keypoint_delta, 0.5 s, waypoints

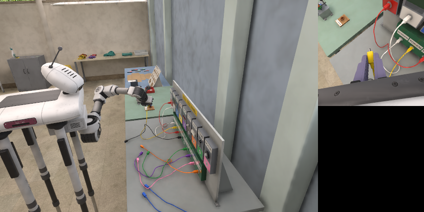R -100 603 1344, 25 71 66, 93 0 -36, 13. Base. Camera 879, -2 42 91, 100 4 0

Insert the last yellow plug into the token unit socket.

R510496472605499434564499424
